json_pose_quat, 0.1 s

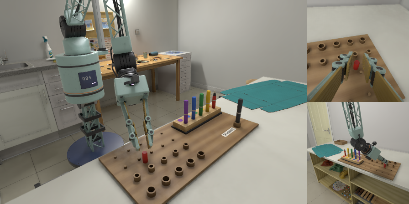R 977 -159 84, 70 -31 -64, -41 -91 0, 28. Base. Camera 1399 -447 440, -72 58 -39, 64 76 -5
{"arm": {"position": [0.977, -0.159, 0.084], "rotation": [0.089, 0.887, -0.188, 0.412], "gripper": 0.028}, "base": [0.000, 0.000, 0.000]}

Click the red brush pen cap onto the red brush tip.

{"arm": {"position": [0.977, -0.159, 0.060], "rotation": [0.089, 0.887, -0.188, 0.413]}}
